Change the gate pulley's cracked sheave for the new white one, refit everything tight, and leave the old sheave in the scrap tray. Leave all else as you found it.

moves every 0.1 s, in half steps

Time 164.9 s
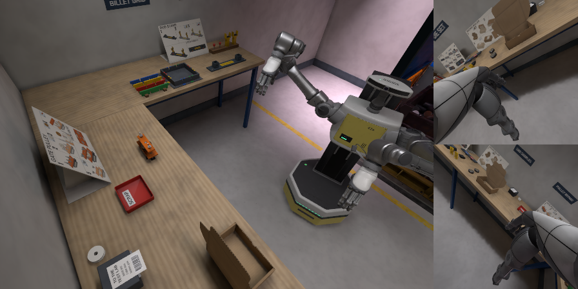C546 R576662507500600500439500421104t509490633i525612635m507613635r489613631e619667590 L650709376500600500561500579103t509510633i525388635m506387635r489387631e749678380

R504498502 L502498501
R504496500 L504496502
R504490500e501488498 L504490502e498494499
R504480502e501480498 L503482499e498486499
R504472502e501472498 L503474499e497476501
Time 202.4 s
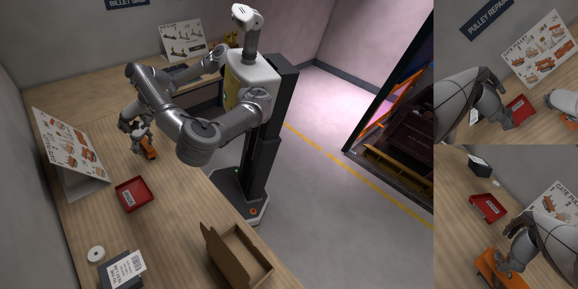C546 R418715441500600500445500417061t512511634i525588635m507588635r489544571e436690547 L428660414500600500586500551022t515476622i517423624m507453580r489457572e494611352

R478498446t500502500
R521496448
R555494470t501505500
R559494512
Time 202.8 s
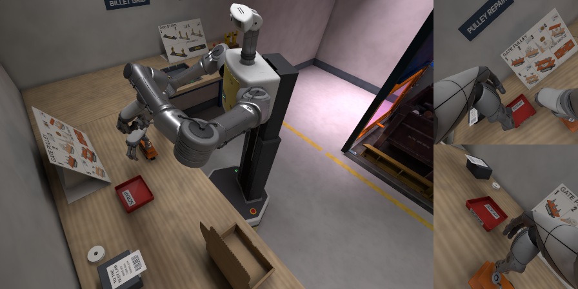C546 R419715432500600500445500417059t512513634i525588635m507588635r489544571e435689538 L427661413500600501586500551022t515476622i517423624m507453580r489457572e494611352

R544498547t500502500
R502500559
R462500550t499496500
R442500513t499496500
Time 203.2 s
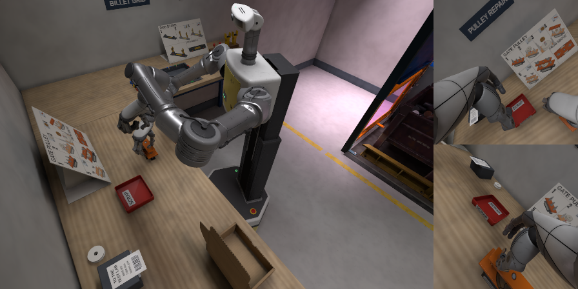C546 R422714441500600499445499417059t512513634i525588635m507588635r489544571e437691547 L428660414500600500586500551022t515476622i517423624m507453580r489457572e494611352

R444500474t500499500
R479498447t500501500
R521496444t501504500e497494447
R554494473
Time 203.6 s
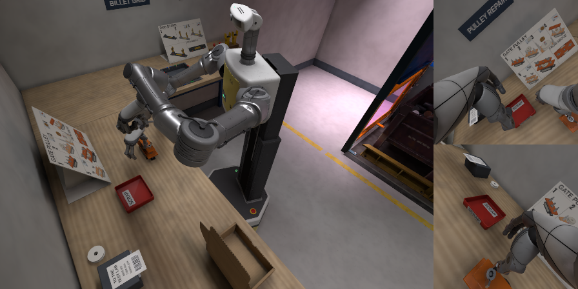C546 R416715432501600500445500417063t512510634i525588635m507588635r489544571e435688539 L427661413500600500586500551022t515476622i517423624m507453580r489457572e494611352

R563494512t501505500
R540498545
R504500560t500499500
R467500544
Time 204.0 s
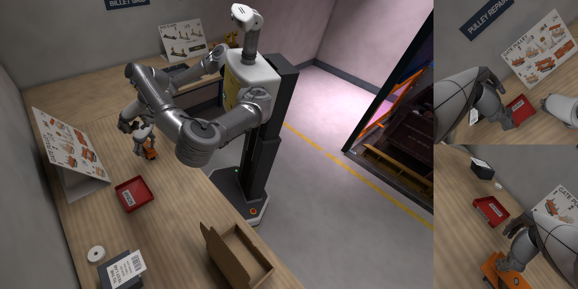C546 R424714439500600499445499417058t513514634i525588635m507588635r489544571e437691545 L428660413500600501586500551022t515476622i517423624m507453580r489457572e494611352

R450500520
R492502521
R540500531
R543498526
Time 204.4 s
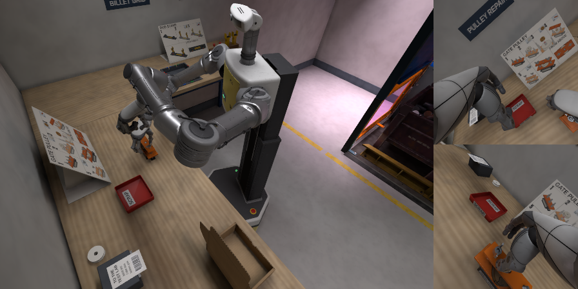C546 R422715444500600499445500417059t512513634i525588635m507588635r489544571e437691551 L427661413500600501586500551022t515476622i517423624m507453580r489457572e494611352

hold
hold
R500500500
hold
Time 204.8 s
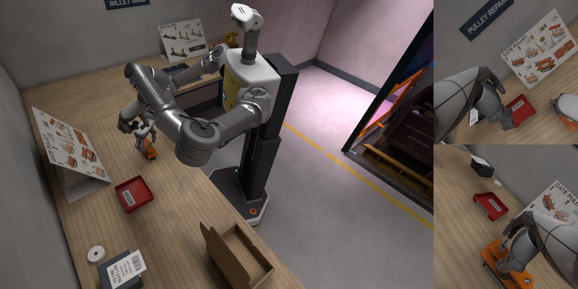C546 R424715445500600500445500417059t512513634i525588635m507588635r489544571e438692551 L427661413500600500586500551022t515476622i517423624m507453580r489457572e494611352

hold
hold
R504498502
hold
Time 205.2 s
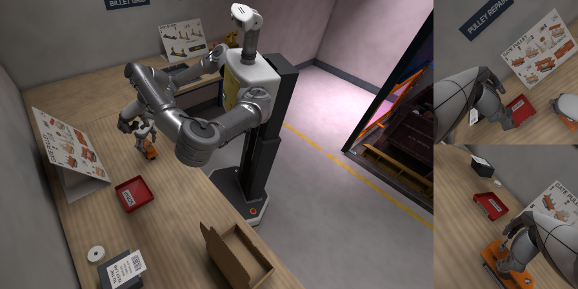C546 R424715445500600500445500417059t512513634i525588635m507588635r489544571e438692551 L427660414500600500586500551022t515476622i517423624m507453580r489457572e494611352

hold
R504500502500464500500t500502500i500498500m500498500
R504498502500430500500t501505500i500495500m500495500
R501496503500418500500t501505500m500495500
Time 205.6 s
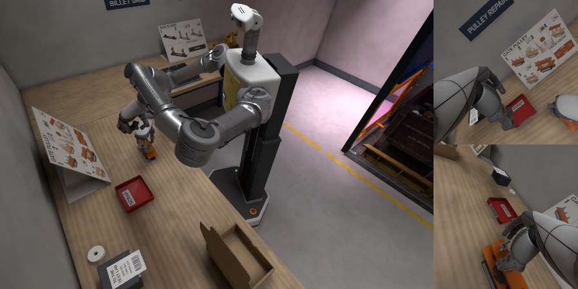C546 R425715445500600501476501403053t513516634i525585635m507585636r489544571e435687555 L427661414500600500586500551022t515476622i517423624m507453580r489457572e494611352

R499496502498416499500t501505500i500495500m500495500
R500496500498416499500t500500501i501500500m500499500
R500496500498416499500t500509499i500495500m500495499r500500499
R502496501498418499500t500501500i500499500m500499500r500499500
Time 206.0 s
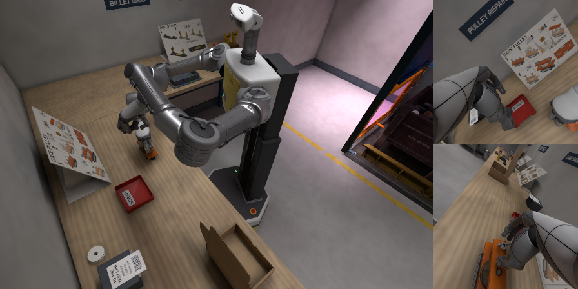C546 R424715445499600500538500408042t514522634i525581635m507580635r489544571e428673554 L427661414500600500586500551022t515476622i517423624m507453580r489457572e494611352

R503494499499422497500t500503500i500498500m500498500r500500501
R503494499499452497500t500498500i500501500m500501500r500500501
Rt500499500m500501500
hold
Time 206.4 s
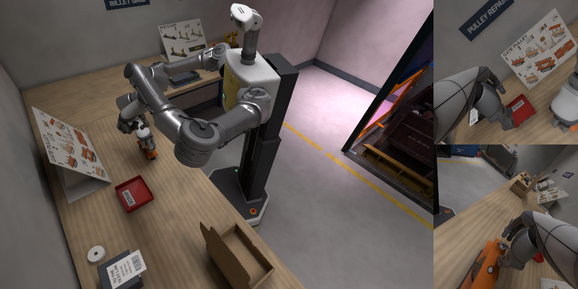C546 R424715445500600499563499422044t514521634i525581635m507581635r489543572e426669548 L427661413500600500586500551022t515476622i517423624m507453580r489457572e494611352

hold
Rt500501500i500499500m500498500
Rt501505500i500495500m500495500
Rt501508500i500492500m500492500
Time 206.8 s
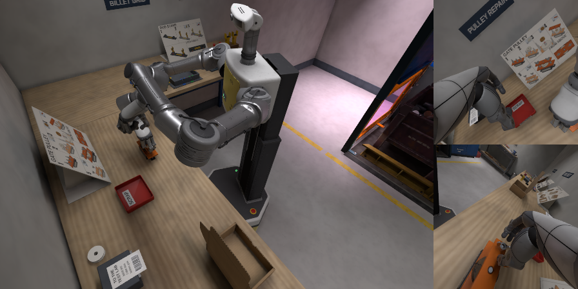C546 R424715445501600499563499422038t514524634i525578635m507577635r489543572e426669548 L427661413500600500586500551022t515476622i517423624m507453580r489457572e494611352

Rt502510500i500490500m500490500
Rt502510500i500490500m500489500
Rt501509500i500490500m500495500
Rt500502500i500495500m500495500
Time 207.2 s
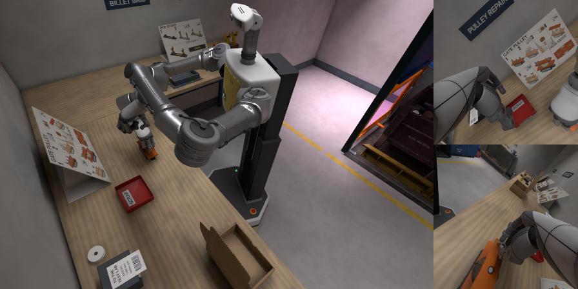C546 R424715445500600499563499422015t516534634i526565635m507567635r489543572e426669548 L427661414500600500586500551022t515476622i517423624m507453580r489457572e494611352

Rt500499500i500500499m500499500
Rt500503499i500500499m500498499r500500499
Rt501509498i499496499m500495498r500500497
Rt501511497i499494499m500494498r500500497
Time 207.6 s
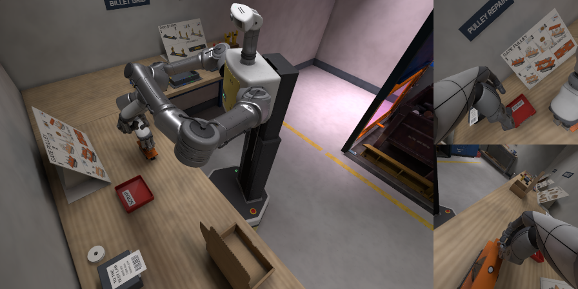C546 R424715445500600499563499422011t516536634i525564635m507562634r489543570e426669548 L427661414500600500586500551022t515476622i517423624m507453580r489457572e494611352

R502496501t501510497r500500497
R502490501t501510497r500500497
R502482501t501510497i499495498r500500497
R502476501t500509497i499494498r500500497
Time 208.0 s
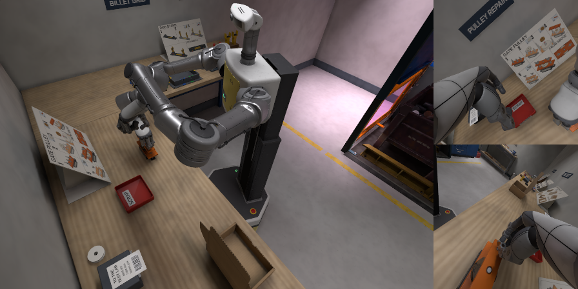C546 R424712445501600499563499422010t516537634i525564635m507562634r489543566e426668548 L427661413500600500586500551022t515476622i517423624m507453580r489457572e494611352

R496470498500508500500t500509497r500501497
R487466496502522501500t500509498r500501497
R468476488502550501500t500509498r500501497
R453492479500576500500t500509498
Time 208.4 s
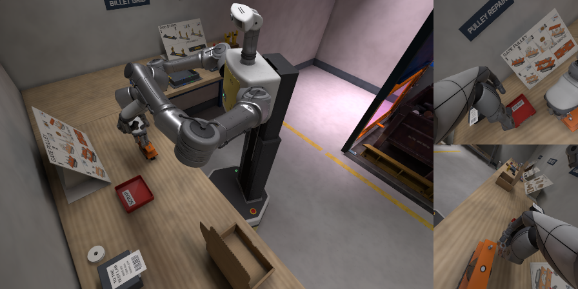C546 R419707443500600501539501408010t516536634i525564635m507562634r489545562e425665549 L427661413500600500586500551022t515476622i517423624m507453580r489457572e494611352

R447500476497586501500t500509497r500501498
R445500477499586502500t500509497e510530498
R447498476499586502500t500509497r500502499
R449502477499586502500t500509497
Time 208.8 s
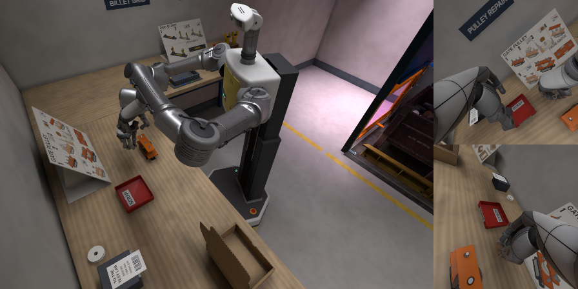C546 R406707437501600500475501403010t516537634i525564635m507562634r489546560e426670548 L427661414500600500586500551022t515476622i517423624m507453580r489457572e494611352

R457514479499574502500t500509497
R466530483498560504500t500509497
R479562492500534504500t500509498
R492592498501512503500t500509498
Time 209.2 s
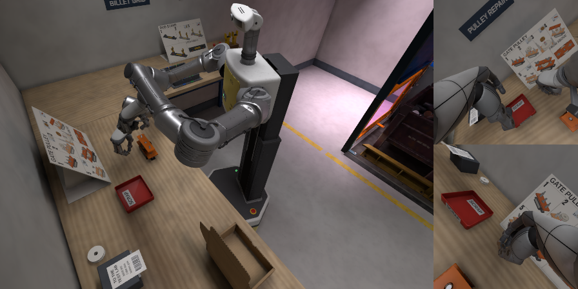C546 R399717434501600500442500418010t516536634i525564635m507562634r489547560e430678542 L427661413500600500586500551022t515476622i517423624m507453580r489457572e494611352

R499598502t500509498
R502590501t500509497
R504566502t500509497
R504542502t500509497
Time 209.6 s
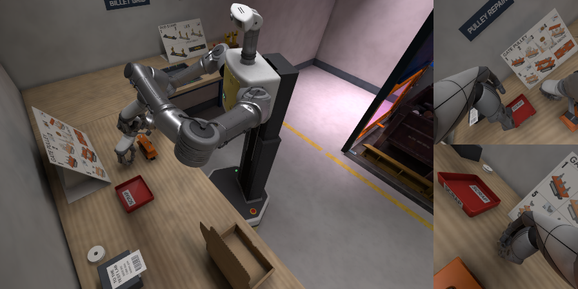C546 R399734434501600500442500419010t516537634i525564635m507562634r489547560e435688541 L427661413500600500586500551022t515476622i517423624m507453580r489457572e494611352

R503520504t500509497
Rt500509497
Rt500509497
Rt500509498
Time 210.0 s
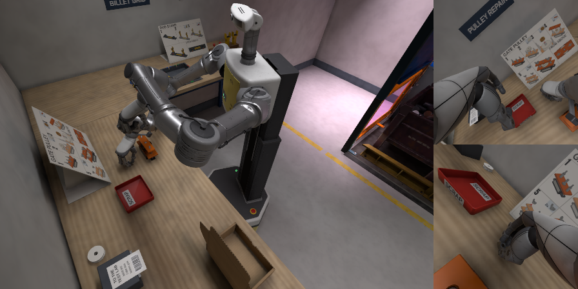C546 R399736434500600500442500419010t516537634i525564635m507562634r489547560e436690541 L427661413500600500586500551022t515476622i517423624m507453580r489457572e494611352

Rt500509498
Rt500509497
Rt500509497
Rt500509497
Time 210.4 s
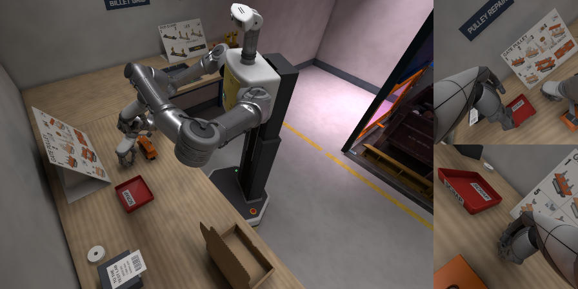C546 R399736434500600500442500419010t516536634i525564635m507562634r489547560e436690541 L427661413500600500586500551022t515476622i517423624m507453580r489457572e494611352

Rt500509497
Rt500509498
Rt500509498
Rt500509498
Rt500504498i500497499m500499499
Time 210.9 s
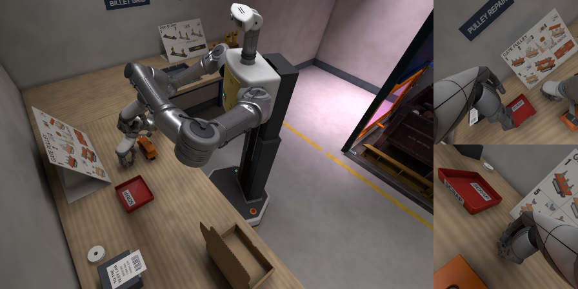C546 R399736434500600500442500419010t516536634i525564635m507562634r489547560e436690541 L427661413500600500586500551022t515476622i517423624m507453580r489457572e494611352

R499498502t500500499i500500501m500499500
R499496502i500501500m500501500
Rt500499500
R504494502i500501499m500502500
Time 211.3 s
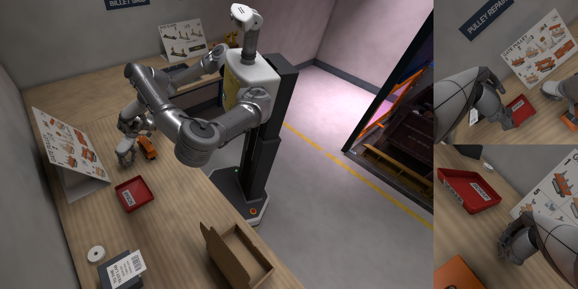C546 R399736434500600500442500419014t516534634i526566635m507563634r489547560e436689541 L427661413500600500586500551022t515476622i517423624m507453580r489457572e494611352

Rt500499500i500502500
R502482501t499496500i500505500m500505500
R501460503t499492500i500508500m500511500r500498505e485476499
R501428503t498489501i500511501m500513501e477460502
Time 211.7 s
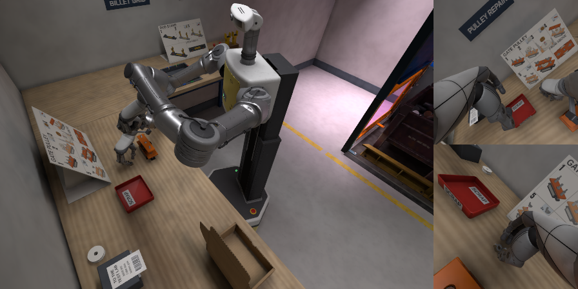C546 R399729434500600500442500419027t515528634i526573635m507572634r489545563e434687541 L427661413500600500586500551022t515476622i517423624m507453580r489457572e494611352

R501398503t498488500i500512500m500513501r500499506e471446499
R512396513500504500500t498490500i500510500m500510501r500499506
R530416533500512500500r500499505
R548446560500524500500r500499503
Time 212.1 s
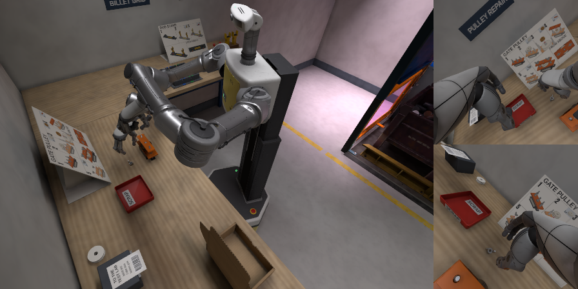C546 R403710439499600499436499423051t513517634i526584635m507584636r489544570e430678544 L427661413500600501586500551022t515476622i517423624m507453580r489457572e494611352

R565476584501534498500r500499502
R567508585501532498500
R554536567503526499500m500501500
R533550541503516499500
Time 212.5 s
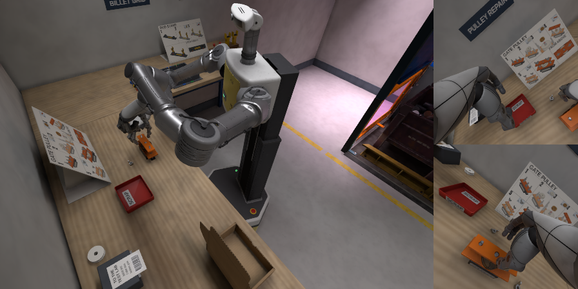C546 R416713454499600499421499438052t513516634i526584635m507584636r489543571e435686556 L427660414500600500586500551022t515476622i517423624m507453580r489457572e495611352

R514552516
R505540503
R503518499
hold
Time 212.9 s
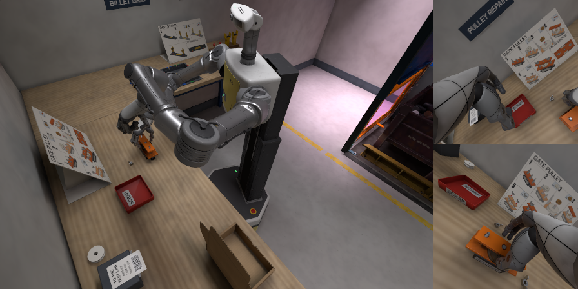C546 R416720455500600499421500439052t513516634i526584635m507585636r489543571e438691558 L427661413500600500586500551022t515476622i517423624m507453580r489457572e494611352

hold
hold
Rt501504500i500497500m500496500
Rt501507500i500493500m500492500
Rt502510500i500490500m500490500
